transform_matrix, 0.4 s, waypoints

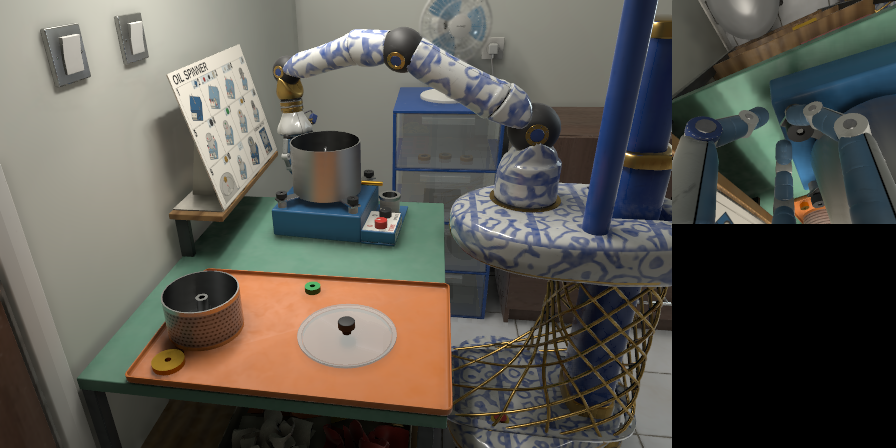R 629 -100 108, -9 12 -99, -63 76 15, 30, tips 0 -25 146, 18 0 143, -22 13 147. Base. Camera 278 1200 594, 17 -88 -44, -98 -18 -4
matrix: -0.772 -0.629 -0.092 0.629 -0.636 0.763 0.119 -0.100 -0.004 0.150 -0.989 0.108; gripper: 0.030; thumb: 0.000 -0.025 0.146; index: 0.018 0.000 0.143; middle: -0.022 0.013 0.147
base: 0.000 0.000 0.000

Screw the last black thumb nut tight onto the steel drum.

matrix: -0.769 -0.632 -0.098 0.641 -0.639 0.760 0.117 -0.068 0.000 0.153 -0.988 0.108; gripper: 0.042; thumb: 0.000 -0.026 0.147; index: 0.029 0.020 0.149
